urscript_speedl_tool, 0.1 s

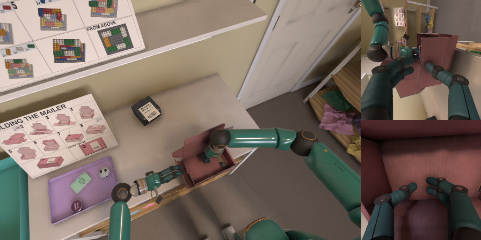R 142 873 279, -1 100 0, -91 -1 -41, 18, tips 0 -16 143, 12 18 144, -12 18 144. L -15 767 180, 87 31 38, -28 95 -13, 23, tips 0 18 142, 12 -21 144, -12 -22 144. Base. Camera 891, -1 87 49, 100 1 0

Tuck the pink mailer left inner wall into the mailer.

speedl(in_tool([0.000, 0.000, 0.000, 0.00, 0.00, 0.00]), a=5) # right
rq_move(193) # right
set_thumb([0.000, 0.000, 0.000]) # right
set_index([0.000, 0.000, 0.000]) # right
set_middle([0.000, 0.000, 0.000]) # right
speedl(in_tool([-0.003, 0.130, -0.130, 0.00, 0.00, 0.00]), a=5) # left
rq_move(161) # left
set_thumb([0.000, -0.010, -0.014]) # left
set_index([0.000, 0.000, 0.000]) # left
set_middle([0.000, 0.000, 0.000]) # left
set_base([0.000, 0.000, 0.00])
